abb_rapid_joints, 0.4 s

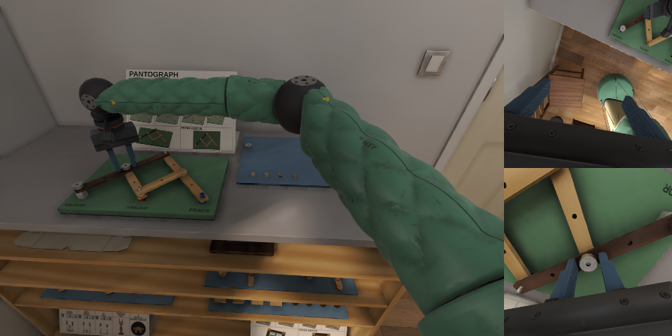R joints 97 -4 -94 71 -83 87 -133, 784 309 67, 1 -1 -100, -46 89 -1, 34. L joints 169 67 -134 101 122 -116 30, 548 543 485, 0 0 -100, 0 -100 0, 110. Torso joints 538. Base. Head -6 34. Camera 149 -2 466, 82 -10 -57, -11 -99 1
T_ROB_R: MoveAbsJ [96.8,-4.1,-94.4,70.8,-82.9,87.4,-132.9], vmax, fine, tool0;
T_ROB_R: g_MoveTo 33.8;
T_ROB_L: MoveAbsJ [169.0,67.0,-133.6,101.2,121.6,-115.8,30.3], vmax, fine, tool0;
T_ROB_L: g_MoveTo 110.0;
Set_torso [538.3];
Set_base [0.0,0.0,0.0];
Set_head [-6.4,34.1];

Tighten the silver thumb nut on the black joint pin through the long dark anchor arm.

T_ROB_R: MoveAbsJ [96.8,-4.3,-94.4,70.5,-82.7,87.6,-132.5], vmax, fine, tool0;
T_ROB_R: g_MoveTo 0.0;
